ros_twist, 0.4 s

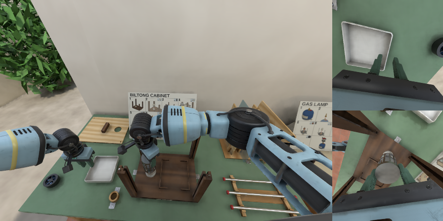R 433 42 152, -1 -1 -100, 81 58 -1, 58. L 484 356 57, 0 0 -100, 10 100 0, 30. Base. Head -6 40. Camera 155 -8 659, 76 -7 -64, -10 -100 0

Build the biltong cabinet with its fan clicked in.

right_twist: {linear: {x: -0.001, y: 0.001, z: -0.098}, angular: {x: 0.00, y: 0.00, z: 0.00}}
right_gripper: {position: 0.049}
left_twist: {linear: {x: 0.000, y: 0.000, z: 0.000}, angular: {x: 0.00, y: 0.00, z: 0.00}}
left_gripper: {position: 0.030}
cmd_vel: {linear: {x: 0.000, y: 0.000}, angular: {z: 0.000}}
head: {pan: 0.00, tilt: 0.00}
